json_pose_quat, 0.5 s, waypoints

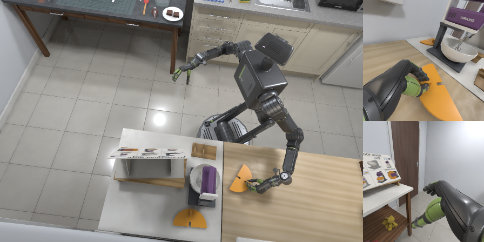R 439 -225 971, 43 60 -67, 89 -14 44, 92, tips 15 -7 124, 21 100 126, 4 100 125, -12 101 122, -28 100 104. L 198 547 849, 50 -55 -67, -75 -67 0, 3, tips 15 -37 124, 24 -54 126, 6 -55 125, -10 -41 57, -21 -41 52. Base. Camera 806 709 2295, -19 -42 -89, -96 27 8
{"right": {"position": [0.439, -0.225, 0.971], "rotation": [0.065, -0.640, -0.653, -0.399], "gripper": 0.092, "thumb": [0.015, -0.007, 0.124], "index": [0.021, 0.100, 0.126], "middle": [0.004, 0.100, 0.125], "ring": [-0.012, 0.101, 0.122], "little": [-0.028, 0.100, 0.104]}, "left": {"position": [0.198, 0.547, 0.849], "rotation": [0.165, 0.833, -0.374, 0.374], "gripper": 0.003, "thumb": [0.015, -0.037, 0.124], "index": [0.024, -0.054, 0.126], "middle": [0.006, -0.055, 0.125], "ring": [-0.010, -0.041, 0.057], "little": [-0.021, -0.041, 0.052]}, "base": [0.000, 0.000, 0.000]}

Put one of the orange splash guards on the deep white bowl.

{"right": {"position": [0.439, -0.226, 0.971], "rotation": [0.066, -0.641, -0.653, -0.398], "little": [-0.028, 0.100, 0.105]}, "left": {"position": [0.249, 0.537, 0.924], "rotation": [0.127, 0.867, -0.287, 0.387], "gripper": 0.000, "thumb": [0.018, -0.056, 0.117], "index": [0.022, -0.044, 0.122], "middle": [0.006, -0.045, 0.120], "ring": [-0.011, -0.042, 0.056]}}
